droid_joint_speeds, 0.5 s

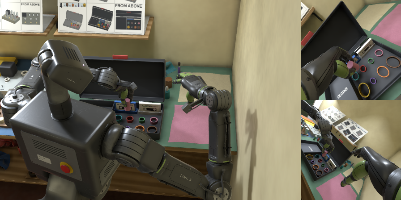R joints 21 48 23 126 98 -81 -14, 391 -246 1111, 34 43 -83, 51 66 55, 96, tips 15 -12 123, 21 106 124, 4 106 125, -13 107 122, -28 104 102. L joints 82 27 -87 117 46 -93 90, 458 38 935, 0 -1 -100, -100 -4 0, 19, tips 15 -30 124, 21 -65 125, 4 -64 125, -12 -60 122, -28 -62 109. Torso joints 401. Base. Camera -602 -618 1953, 69 35 -63, 43 -90 -4

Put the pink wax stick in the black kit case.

[0.00, 0.00, 0.00, 0.00, 0.00, 0.00, 0.01, 0.00, 0.000, 0.000, 0.000, 0.000, 0.000, 0.000, 0.000, 0.000, 0.000, 0.000, 0.000, 0.000, 0.000, 0.000, 0.000, -0.02, -0.54, -0.06, -0.54, -0.08, 0.01, 0.11, 0.96, 0.000, 0.000, 0.000, 0.000, 0.000, 0.000, 0.000, 0.000, 0.000, 0.000, 0.000, 0.000, 0.000, 0.000, 0.000, 0.000, 0.000, 0.000, 0.000]
